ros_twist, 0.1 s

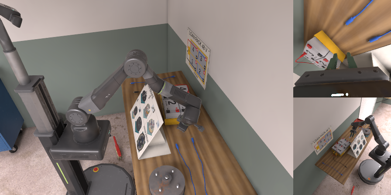R 618 73 109, -13 56 -82, -47 -76 -44, 30. Base. Camera 525 -834 1013, -9 79 -61, 100 7 -6

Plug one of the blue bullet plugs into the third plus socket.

twist: {linear: {x: -0.029, y: -0.116, z: -0.045}, angular: {x: -0.02, y: 0.63, z: -0.53}}
gripper: {position: 0.030}
cmd_vel: {linear: {x: 0.000, y: 0.000}, angular: {z: 0.00}}
